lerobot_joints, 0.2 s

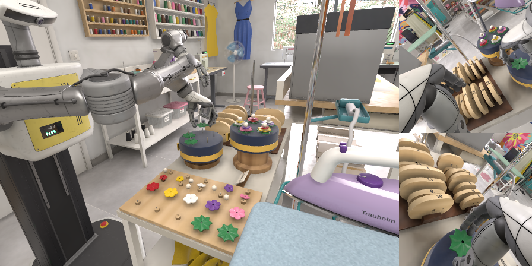R joints 95 1 -65 72 -123 76 -120, 516 317 142, -1 0 -100, 85 52 0, 48, tips 13 18 134, 26 82 135, 7 81 135, -11 46 60. L joints -10 78 50 114 -94 96 -167, 402 502 270, 0 0 -100, -100 0 0, 104, tips 9 10 133, 25 -112 135, 6 -113 135, -11 -113 131. Torso joints 581. Base. Camera 831 -468 452, -36 85 -38, 93 37 -5
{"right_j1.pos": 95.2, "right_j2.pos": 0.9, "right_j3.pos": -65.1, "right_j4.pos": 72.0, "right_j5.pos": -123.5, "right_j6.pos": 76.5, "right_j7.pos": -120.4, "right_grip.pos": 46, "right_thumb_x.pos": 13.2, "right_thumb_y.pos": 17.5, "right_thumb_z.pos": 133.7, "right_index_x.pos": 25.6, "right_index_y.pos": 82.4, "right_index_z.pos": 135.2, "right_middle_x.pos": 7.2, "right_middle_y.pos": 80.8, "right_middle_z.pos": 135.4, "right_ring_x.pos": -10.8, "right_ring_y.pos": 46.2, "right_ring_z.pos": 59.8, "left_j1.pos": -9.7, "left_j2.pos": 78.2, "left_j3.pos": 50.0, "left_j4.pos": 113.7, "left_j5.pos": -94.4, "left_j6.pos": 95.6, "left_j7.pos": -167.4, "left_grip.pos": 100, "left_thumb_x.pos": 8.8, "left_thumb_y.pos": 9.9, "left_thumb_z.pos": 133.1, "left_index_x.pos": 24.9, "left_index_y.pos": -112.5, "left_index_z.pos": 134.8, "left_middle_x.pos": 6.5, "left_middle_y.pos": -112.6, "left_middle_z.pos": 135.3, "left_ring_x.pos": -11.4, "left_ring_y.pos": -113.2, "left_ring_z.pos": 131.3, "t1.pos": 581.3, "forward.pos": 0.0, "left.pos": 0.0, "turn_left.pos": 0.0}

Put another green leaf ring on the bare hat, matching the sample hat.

{"right_j1.pos": 94.9, "right_j2.pos": 1.0, "right_j3.pos": -65.4, "right_j4.pos": 72.5, "right_j5.pos": -123.7, "right_j6.pos": 76.4, "right_j7.pos": -120.1, "right_grip.pos": 32, "right_thumb_x.pos": 13.8, "right_thumb_y.pos": 30.6, "right_thumb_z.pos": 132.1, "right_index_x.pos": 25.4, "right_index_y.pos": 76.1, "right_index_z.pos": 134.4, "right_middle_x.pos": 7.1, "right_middle_y.pos": 74.7, "right_middle_z.pos": 133.6, "right_ring_x.pos": -10.7, "right_ring_y.pos": 46.0, "right_ring_z.pos": 60.2, "left_j1.pos": -9.7, "left_j2.pos": 78.2, "left_j3.pos": 50.0, "left_j4.pos": 113.7, "left_j5.pos": -94.4, "left_j6.pos": 95.6, "left_j7.pos": -167.4, "left_grip.pos": 100, "left_thumb_x.pos": 8.8, "left_thumb_y.pos": 9.9, "left_thumb_z.pos": 133.1, "left_index_x.pos": 24.9, "left_index_y.pos": -112.5, "left_index_z.pos": 134.8, "left_middle_x.pos": 6.5, "left_middle_y.pos": -112.6, "left_middle_z.pos": 135.3, "left_ring_x.pos": -11.4, "left_ring_y.pos": -113.2, "left_ring_z.pos": 131.3, "t1.pos": 581.3, "forward.pos": -0.1, "left.pos": 0.0, "turn_left.pos": 0.0}
